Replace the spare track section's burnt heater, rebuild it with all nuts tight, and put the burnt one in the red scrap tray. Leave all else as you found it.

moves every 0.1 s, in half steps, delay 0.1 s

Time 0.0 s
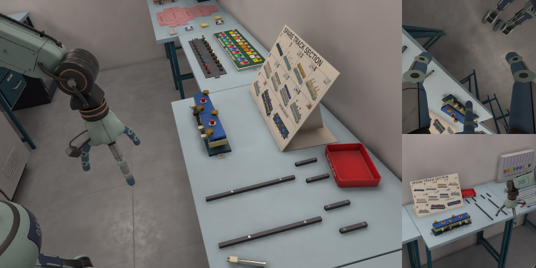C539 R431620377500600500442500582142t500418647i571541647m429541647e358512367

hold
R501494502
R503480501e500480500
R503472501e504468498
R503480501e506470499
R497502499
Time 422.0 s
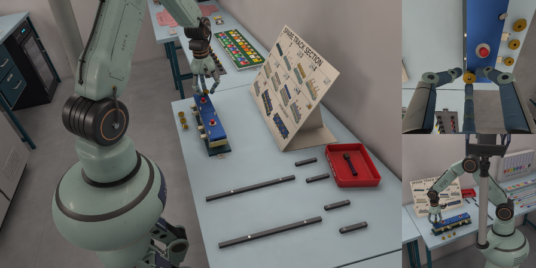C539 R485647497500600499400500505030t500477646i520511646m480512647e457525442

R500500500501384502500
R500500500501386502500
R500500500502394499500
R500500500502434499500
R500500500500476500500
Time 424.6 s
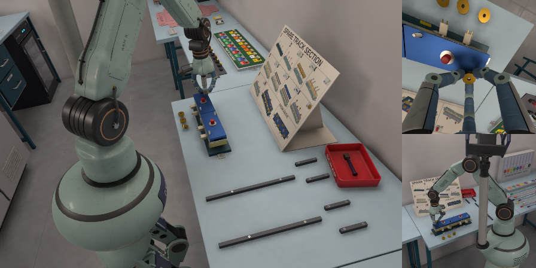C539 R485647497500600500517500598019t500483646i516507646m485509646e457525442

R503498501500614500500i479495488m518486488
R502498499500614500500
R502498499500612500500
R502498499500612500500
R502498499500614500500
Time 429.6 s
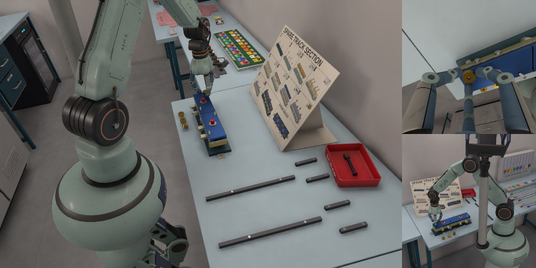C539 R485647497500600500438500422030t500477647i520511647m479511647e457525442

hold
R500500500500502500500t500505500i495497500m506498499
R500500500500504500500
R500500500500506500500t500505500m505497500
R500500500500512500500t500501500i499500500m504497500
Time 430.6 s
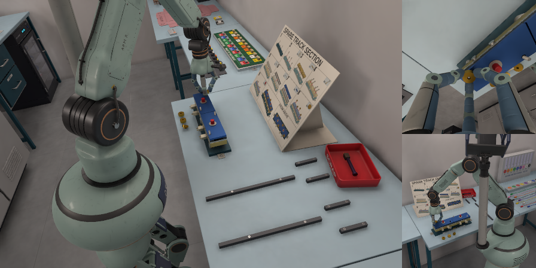C539 R485647497500600500404500471019t500482646i516509646m485509646e457525442

R500498500500612500500t500513494i482491490m515490491
R499498498500614500500t500515493i481489489m517489489
R499498498500614500500t500516492i480489488m518489488
R499498498500612500500
R497498499500612500500
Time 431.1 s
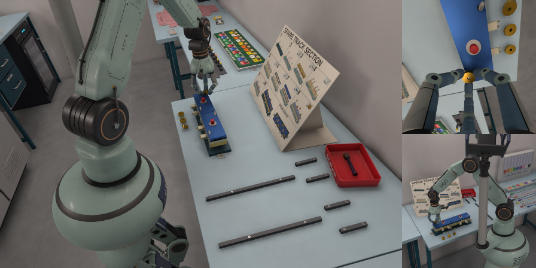C539 R485647497500600500428500570019t500482646i515509646m485508646e457525442

R497498499500614500500
R497498499500614500500
R497498499500614500500
R497498499501614502500i482488488m520490488
R497498499501614502500
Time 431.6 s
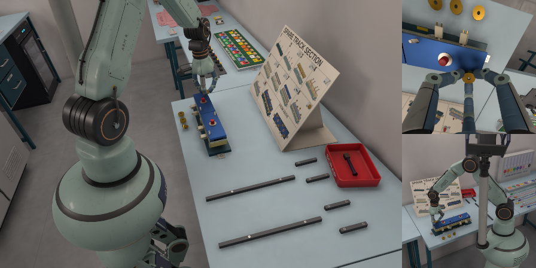C539 R485647497500600500528500596019t500482646i514509646m484508646e457525442

R497498499500614500500
R498498501500614500500
R496498502500614500500
R496498502500612500500
R498498501500612500500
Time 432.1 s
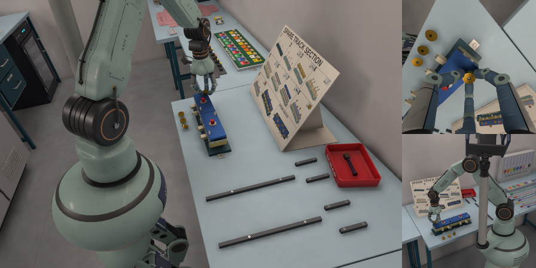C539 R485647497500600500598500521019t500483646i515509646m485509646e457525442

R498498501500614500500
R498498501500612500500
R498498501500614500500
R499500503500614500500
R499500503500612500500
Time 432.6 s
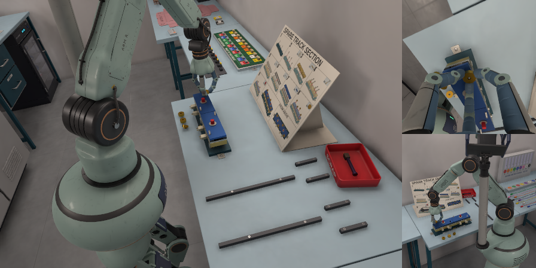C539 R485647497500600500565500424019t500483646i515509646m485510646e457525442

R498498501500614500500
R498498501500614500500
R500500500500608500500t500514493i480487488m518488489
R500498500499564498500
hold
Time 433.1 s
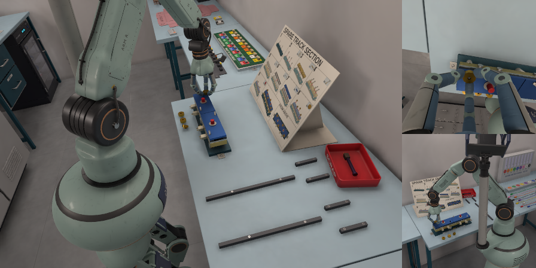C539 R485647497500600500478500402019t500483646i516508646m486509646e457525442

R500500500500502500500t500512494i482490490m515490491
Rt500510495i485491492m512492493
R500498500500498500500t500508497i489493494m509494495
R501498502500488500500t500503499i496498499m503498499
R501500502500470500500t500499500i501500500m499501500
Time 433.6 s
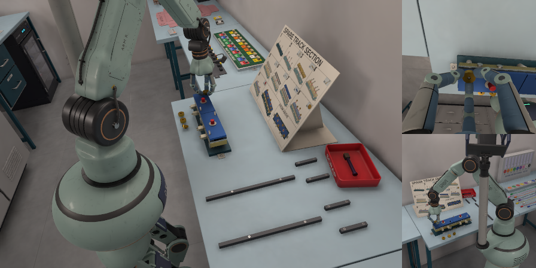C539 R485647497500600500481500402020t500482646i516509647m485509646e457525442

R500500500500434500500t500497500i503501500m498501500
R500500500500400500500t500496499i504501499m498502499
R500500500501388502500
R500500500501384502500t500499500m498501500
R500500500500384500500t500499501
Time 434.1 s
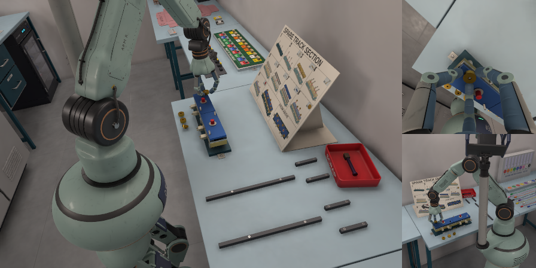C539 R485647497500600500563500422028t500478646i520511646m482511646e457525442

R500500500500382500500m498500501
R500500500500382500500i500501501
R500500500500384500500
R500500500500384500500m499501500
R500500500500386500500
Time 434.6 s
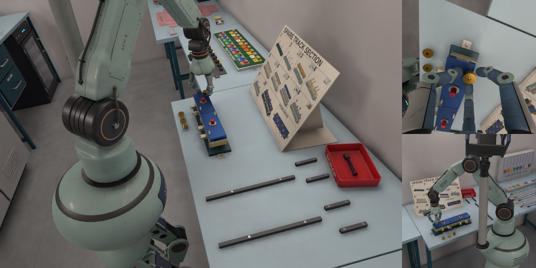C539 R485647497500600500598500522030t500477647i520512647m480511646e457525442

R500500500500384500500
R500500500500382500500
R500500500500384500500
R500500500500386500500
R500500500500382500500
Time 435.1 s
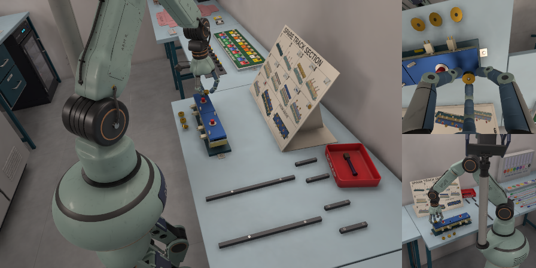C539 R485647497500600500525500597031t500477647i520512647m480512646e457525442

R500500500498382501500
R500500500498382501500
R500500500500386500500
R500500500500384500500
R500500500500384500500
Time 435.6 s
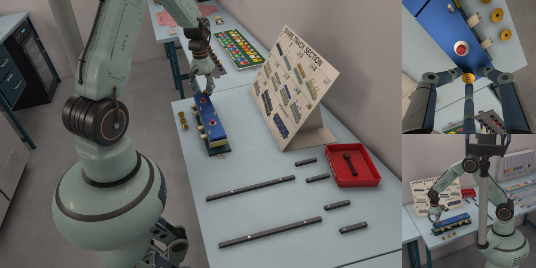C539 R485647497500600500424500565031t500477647i520512647m480512646e457525442

R500500500500382500500
R500500500500386500500
R500500500500384500500
R500500500500386500500
R500500500500384500500
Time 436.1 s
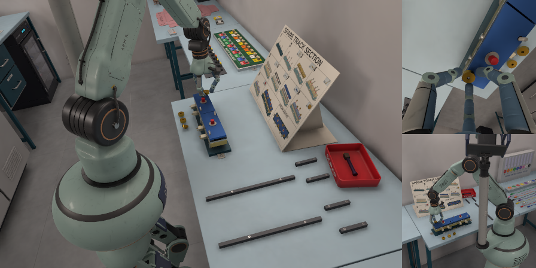C539 R485647497500600500408500461031t500477647i520512647m480512646e457525442

R500500500500392500500
R500500500500434500500
hold
hold
R500500500500500500500
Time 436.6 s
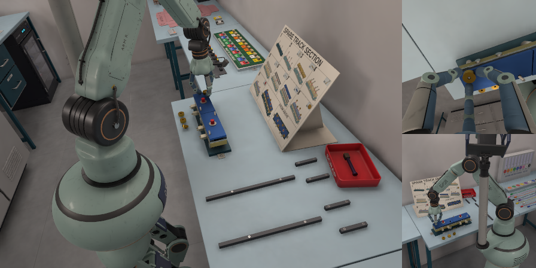C539 R485647497500600500439500420031t500477647i520512647m480512646e457525442

hold
Rt500505500i495497500m504498500
hold
R500500500500504500500t500505500i495497499m504497500
R500500500500506500500t500501500i499499499m504497500
R500500500500512500500m504497500
R500500500500528500500t500502499i497498499m501499500
